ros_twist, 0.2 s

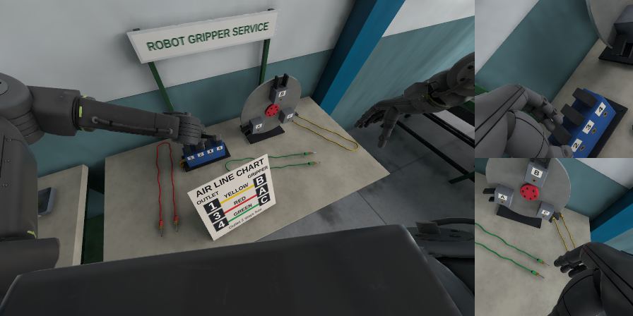R 360 -385 383, -28 14 -95, 94 -15 -30, 81, tips 13 -10 103, 18 89 104, 3 90 105, -11 90 102, -24 88 86. L 508 82 220, -1 0 -100, -100 0 1, 26, tips 13 -20 105, 20 -59 106, 5 -59 105, -8 -33 56, -18 -33 50. Base. Camera 122 -4 702, 53 -6 -85, -11 -99 0

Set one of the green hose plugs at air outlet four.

right_twist: {linear: {x: 0.000, y: -0.006, z: -0.002}, angular: {x: 0.00, y: 0.00, z: 0.00}}
right_gripper: {position: 0.081}
right_thumb: {thumb_x: 0.000, thumb_y: 0.000, thumb_z: 0.000}
right_index: {index_x: 0.000, index_y: 0.000, index_z: 0.000}
right_middle: {middle_x: 0.000, middle_y: 0.000, middle_z: 0.000}
right_ring: {ring_x: 0.000, ring_y: 0.000, ring_z: 0.000}
right_little: {little_x: 0.000, little_y: 0.000, little_z: 0.000}
left_twist: {linear: {x: 0.000, y: -0.005, z: 0.000}, angular: {x: 0.00, y: 0.00, z: 0.00}}
left_gripper: {position: 0.027}
left_thumb: {thumb_x: 0.000, thumb_y: 0.000, thumb_z: 0.000}
left_index: {index_x: 0.000, index_y: 0.000, index_z: 0.000}
left_middle: {middle_x: 0.000, middle_y: 0.000, middle_z: 0.000}
left_ring: {ring_x: 0.000, ring_y: 0.000, ring_z: 0.000}
left_little: {little_x: 0.000, little_y: 0.000, little_z: 0.000}
cmd_vel: {linear: {x: 0.000, y: -0.151}, angular: {z: 0.01}}
